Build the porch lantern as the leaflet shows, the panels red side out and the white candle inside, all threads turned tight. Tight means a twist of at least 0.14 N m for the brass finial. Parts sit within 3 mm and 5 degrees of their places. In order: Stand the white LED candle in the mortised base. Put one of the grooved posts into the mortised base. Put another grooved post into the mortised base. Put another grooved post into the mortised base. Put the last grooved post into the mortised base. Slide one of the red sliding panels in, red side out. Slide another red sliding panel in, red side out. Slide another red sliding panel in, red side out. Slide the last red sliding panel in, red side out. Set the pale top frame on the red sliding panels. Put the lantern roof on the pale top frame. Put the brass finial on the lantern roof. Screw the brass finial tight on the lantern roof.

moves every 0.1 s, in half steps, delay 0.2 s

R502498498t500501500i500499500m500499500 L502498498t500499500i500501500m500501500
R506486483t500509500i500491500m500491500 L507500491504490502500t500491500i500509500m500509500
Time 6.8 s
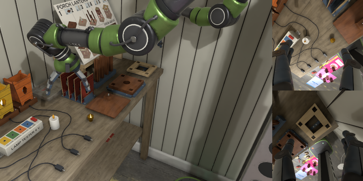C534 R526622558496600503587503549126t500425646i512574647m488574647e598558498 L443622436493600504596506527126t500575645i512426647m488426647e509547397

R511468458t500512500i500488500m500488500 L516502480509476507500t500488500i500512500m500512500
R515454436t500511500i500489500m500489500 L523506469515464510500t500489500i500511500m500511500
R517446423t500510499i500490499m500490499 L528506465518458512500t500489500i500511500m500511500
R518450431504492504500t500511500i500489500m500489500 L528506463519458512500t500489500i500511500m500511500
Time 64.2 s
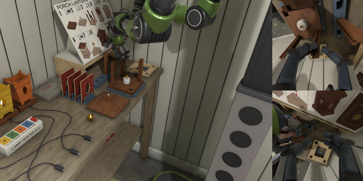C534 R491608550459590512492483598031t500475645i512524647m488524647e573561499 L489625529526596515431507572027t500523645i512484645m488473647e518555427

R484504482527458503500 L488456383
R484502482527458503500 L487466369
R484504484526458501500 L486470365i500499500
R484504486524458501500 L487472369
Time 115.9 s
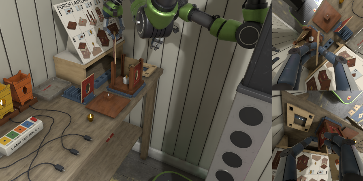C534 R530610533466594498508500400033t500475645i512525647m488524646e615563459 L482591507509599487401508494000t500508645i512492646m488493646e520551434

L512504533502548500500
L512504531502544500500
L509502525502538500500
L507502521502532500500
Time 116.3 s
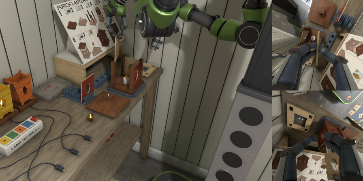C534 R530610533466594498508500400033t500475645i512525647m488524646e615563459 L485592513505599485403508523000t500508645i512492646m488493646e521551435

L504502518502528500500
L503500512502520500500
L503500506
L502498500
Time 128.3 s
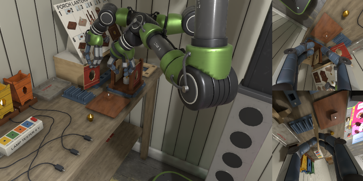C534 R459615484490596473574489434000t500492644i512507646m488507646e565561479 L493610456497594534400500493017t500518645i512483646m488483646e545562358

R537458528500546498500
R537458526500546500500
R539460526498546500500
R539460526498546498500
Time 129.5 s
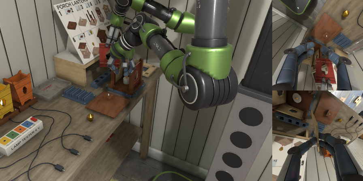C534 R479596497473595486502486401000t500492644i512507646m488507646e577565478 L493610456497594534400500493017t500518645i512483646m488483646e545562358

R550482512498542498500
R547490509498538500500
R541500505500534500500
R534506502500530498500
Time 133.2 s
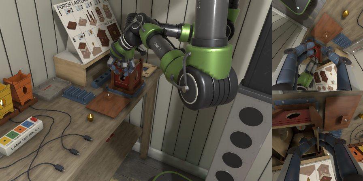C534 R492628500469595497461484409000t500492644i512507646m488507646e588566477 L493610456497594534400500493017t500518645i512483646m488483646e545562359

Rt500507497i500495498m500493497
R502500500t500501500i500499500m500499500
Rt500498500i500501500m500501500
Rt500497500i500503500m500503500
Rt500496500i500504500m500504500
R502494500t500492500i500509500m500509500
R502480498t500484501i500516500m500517500
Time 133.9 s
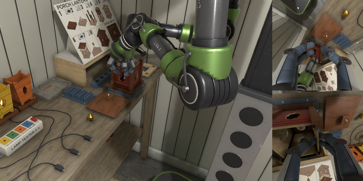C534 R492628500469595497461484409004t500489645i512510646m488510647e588566477 L493610456497594534400500493017t500518645i512483646m488483646e545562359

R504460502t500482501i500519500m500519500
R512440517502502500500
R521430540t500493500
R535444573504502498500
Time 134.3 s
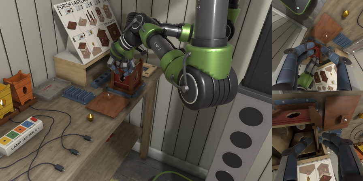C534 R492624501468595497461484409037t500472646i512526646m488526647e589566477 L493610456497594534400500493017t500518645i512483646m488483646e545562359

R548468599505502495500
R556492618507502495500
R559510624509502495500
R556528620509502495500
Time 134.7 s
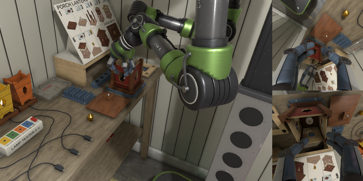C534 R498615513470595499460487409046t500468646i512531646m488531647e592566477 L493610456497594534400500493017t500518645i512483646m488483646e545562359

R556548614509502495500
R550570603509502495500
R543588590512502497500
R532604567512502497500
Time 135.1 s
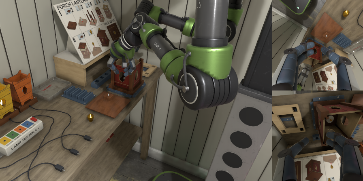C534 R508621534473596503459492409046t500468646i512531646m488531647e593566478 L493610456497594534400500493017t500518645i512483646m488483646e545562359

R524610548510502497500
R515602526508502497500
R508584513506502497500
R504554502
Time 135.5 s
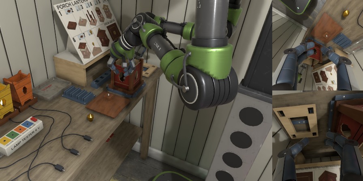C534 R513638546475597508458497409046t500468646i512531646m488531647e590566480 L493610456497594534400500493017t500518645i512483646m488483646e545562359

R502524500504500500500
hold
hold
hold
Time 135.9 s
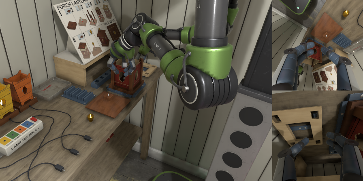C534 R514647547476597511457500410046t500468646i512531646m488531647e589566481 L493610456497594534400500493017t500518645i512483646m488483646e545562358

hold
R502522498
R502542498
R502554498
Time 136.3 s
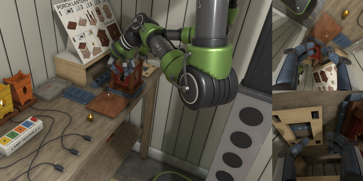C534 R514648547476596511457500410046t500468646i512531646m488531647e588566481 L493610456497594534400500493017t500518645i512483646m488483646e545562359

R502550498500502500500
R502532500
hold
hold
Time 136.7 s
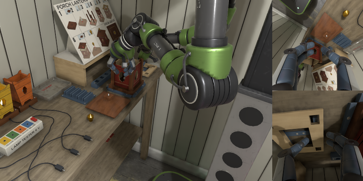C534 R514656547477597511457500410046t500468646i512531646m488531647e585566483 L493610456497594534400500493017t500518645i512483646m488483646e545562359

hold
Rt500504500i500496500m500496500
Rt500512500i500488500m500488500
Rt500512500m500488500
Rt500503500i500498500m500498500
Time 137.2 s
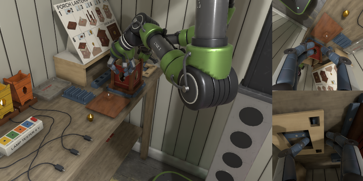C534 R514657547477597511457500410038t500472646i512527646m488527647e585566483 L493610456497594534400500493017t500518645i512483646m488483646e545562358

Rt500508497i500494498m500494498
Rt500517493i500488496m500487495
Rt500522490i500483494m500482493
R502490498t500521491m500483494
R502480498t500521491i500481494m500481494
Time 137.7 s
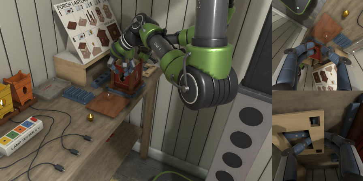C534 R514657547477597511457500410029t500477645i512523646m488523646e585566483 L493610456497594534400500493017t500518645i512483646m488483646e545562358

R502464498t500521492
R502454498
R502460500
R502476500
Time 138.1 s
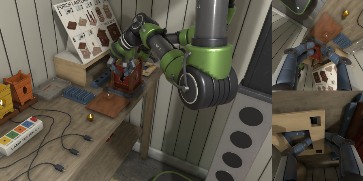C534 R514653547477597511457500410028t500478644i512523646m488523646e587566482 L493610456497594534400500493017t500518645i512483646m488483646e545562358

hold
hold
hold
R499454494
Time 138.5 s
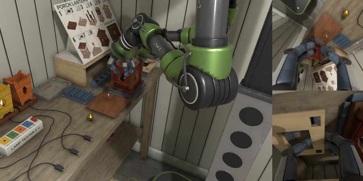C534 R514650547477597511457500410028t500478644i512523646m488523646e588566481 L493610456497594534400500493017t500518645i512483646m488483646e545562359

R497410488
R489378475
R483376462
R477386440498498498500
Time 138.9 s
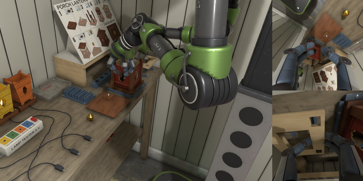C534 R513638545476597512457500410028t500478644i512523646m488523646e591566479 L493610456497594534400500493017t500518645i512483646m488483646e545562358

R467398423
R459418406
R454438395498500500500
R450462385
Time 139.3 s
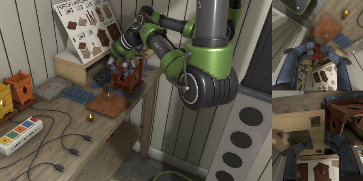C534 R508620534477597511457500410028t500478644i512523646m488523646e592566477 L493610456497594534400500493017t500518645i512483646m488483646e545562359

R448480381
R450498383
R453510391
R461518406
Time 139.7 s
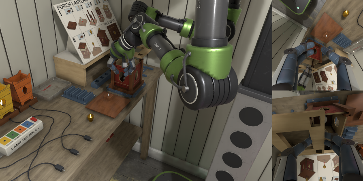C534 R499615514477597511457499410028t500478644i512523646m488523646e589566477 L493610456497594534400500493017t500518645i512483646m488483646e545562359

R467520427
R481514454498500500500
hold
hold
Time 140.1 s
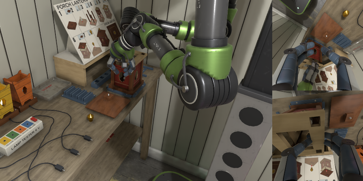C534 R492619501477597510457499410028t500478644i512523646m488523646e584566476 L493610456497594534400500493017t500518645i512483646m488483646e545562359

hold
hold
hold
hold
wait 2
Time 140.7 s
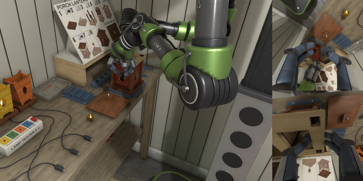C534 R492619500477597510457499410028t500478644i512523646m488523646e584566476 L493610456497594534400500493017t500518645i512483646m488483646e545562358

R504502500
R504508500500498500500
R504512500
R502514500
R502518500
R502520500
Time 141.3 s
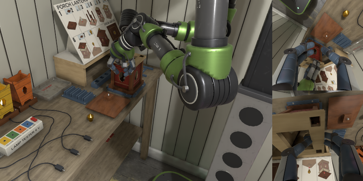C534 R492620500477597509458498409028t500478644i512523646m488523646e584566476 L493610456497594534400500493017t500518645i512483646m488483646e545562358

R502514500
hold
Rt500520492i500481493m500481493
hold
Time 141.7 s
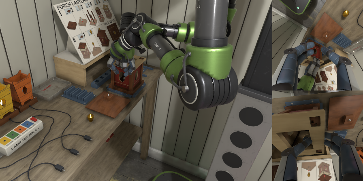C534 R492623500477597509458498409028t500478644i512523646m488523646e584566476 L493610456497594534400500493017t500518645i512483646m488483646e545562359

hold
Rt500510497i500490497m500490497 Lt500509500i500491500m500491500
R502498500t500501500i500500501m500500501 Lt500515500i500485500m500485500
Rt500499500i500502500m500502500
Rt500498500i500503500m500503500 Lt500508500
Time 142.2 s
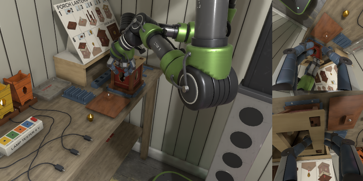C534 R492623500477597509458499409029t500477645i512523646m488523646e584566476 L493610456497594534400500493032t500525646i512476646m488476647e545562359

Rt500497500i500503500m500503500
R502496500t500494500i500505500m500505500 L500502502498502500500
R502480498t500494500 L489524511492512501500
R506460501t500495501 L478548521484524502500
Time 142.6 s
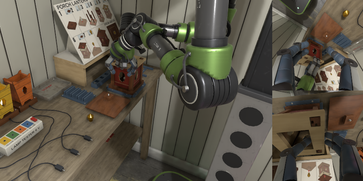C534 R492623500477597509458499409037t500473645i512527646m488527647e584566476 L493610456497594534400500493047t500533645i512468646m488468646e545562359

R525446511500500502500i500502500m500502500 L467566530478532503500
R553444524 L463572532474536505500
R583456541502500504500 L464574534474538505500
R608472550502500504500 L465572532474538505500
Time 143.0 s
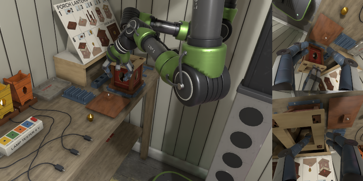C534 R495616502476597509458498409045t500468646i512531646m488531647e588566476 L488620460501597523400499509047t500533645i512468646m488468646e542565368

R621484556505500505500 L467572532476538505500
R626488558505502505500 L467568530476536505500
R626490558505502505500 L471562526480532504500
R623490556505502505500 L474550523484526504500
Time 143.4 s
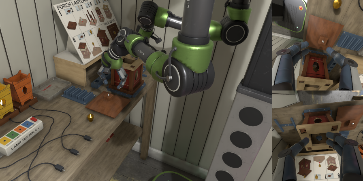C534 R515612511473596511458498409045t500468646i512531646m488531647e607566474 L482632466502600508405499532047t500533645i512468646m488468646e537566379

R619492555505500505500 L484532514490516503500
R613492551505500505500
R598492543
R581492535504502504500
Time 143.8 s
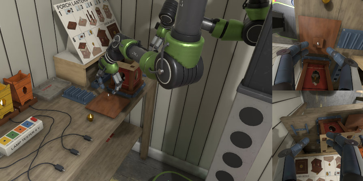C534 R535610521470595512458499409045t500468646i512531646m488531647e624562464 L478639469501600500410501543047t500533645i512468646m488468646e533566386

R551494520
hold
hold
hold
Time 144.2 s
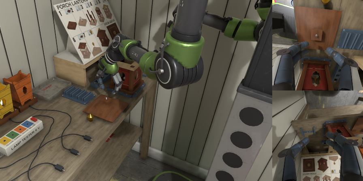C534 R546609525469594514457499410045t500468646i512531646m488531647e628558455 L478639468500600500410500543047t500533645i512468646m488468646e533566386

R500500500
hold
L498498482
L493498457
